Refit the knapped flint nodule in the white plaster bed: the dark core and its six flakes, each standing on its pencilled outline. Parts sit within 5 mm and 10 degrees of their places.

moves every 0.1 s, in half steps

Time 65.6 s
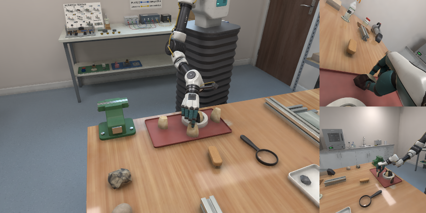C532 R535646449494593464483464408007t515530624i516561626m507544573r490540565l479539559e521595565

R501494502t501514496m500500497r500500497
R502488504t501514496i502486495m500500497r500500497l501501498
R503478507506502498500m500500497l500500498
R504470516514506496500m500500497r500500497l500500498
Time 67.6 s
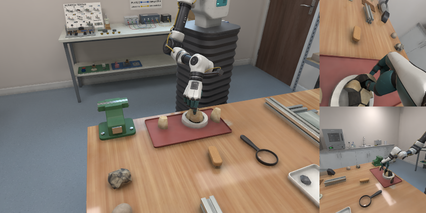C532 R539639465499600496470496405007t515531624i516560625m507545562r490543555l478542550e518595566

R502508504
R501508502
R501504502
hold
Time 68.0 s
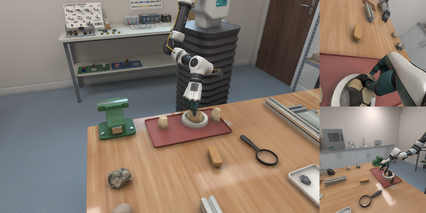C532 R539641465499600496470496405007t516531624i516560625m507545562r490543555l478542550e518595567

hold
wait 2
R500496500t501511497i501490497
R500496500502500499500t500504499i500497499
R501494497513500495500t500499500i500501500
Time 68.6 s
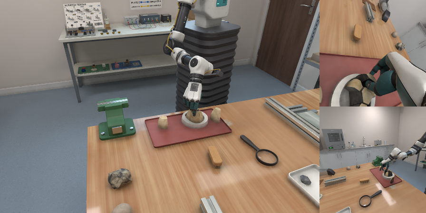C532 R539641465500600497470497405007t515531624i515561626m507545562r490543555l478542550e518595566

R501492497523500493500t500497500i500503500
R500490496530500490500t500496500i500503500
R500492500533500491500
R501492502533500491500
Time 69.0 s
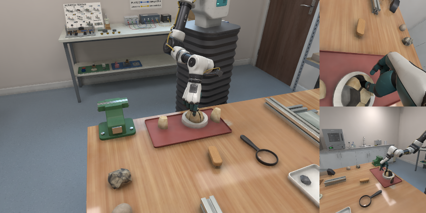C532 R539640465506599515470516406012t515527624i515564625m507545562r490543555l478542550e518592559

R503494507533500491500
R504494509532500489500t500501500i500501500m500500502r500499502l500499501
R505496513530500490500i500502500m500499507r501496503l501498505
R505496511530500490500m500499505r500499505l500498504
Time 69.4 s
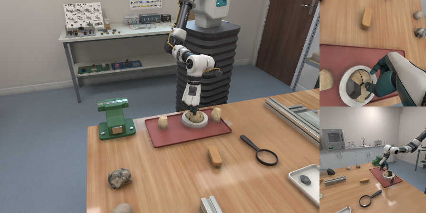C532 R540639467513592536472538412012t515527624i515565625m507544565r490541557l478541552e520588551

R505494511528500490500m500498505r500499504l501498506
R502484506519500494500m499498504r500500506
R503476503l501500504
R514476503494506507500m500500502r500500504l500500502
